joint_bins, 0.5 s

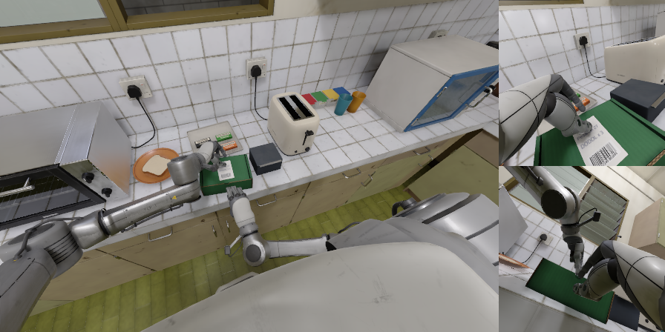R joints 4 29 -67 95 -92 -73 121, 468 -91 64, 89 4 -45, 46 -10 88, 6, tips 16 35 134, 17 66 136, 7 47 80, -11 44 71. L joints 48 26 -77 96 1 -39 91, 612 -122 101, 9 -48 -87, -89 36 -29, 14, tips 15 -27 136, 17 -67 135, 7 -47 80, -11 -43 72. Torso joints 847. Base. Head -23 53. Camera 122 -29 693, 55 -24 -80, -39 -92 0

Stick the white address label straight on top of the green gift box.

134 126 131 115 130 131 137 15 128 128 128 128 128 128 128 128 128 128 128 128 128 125 127 117 126 136 129 16 129 126 128 128 128 128 128 128 128 128 128 128 129 128 128 128 128 128
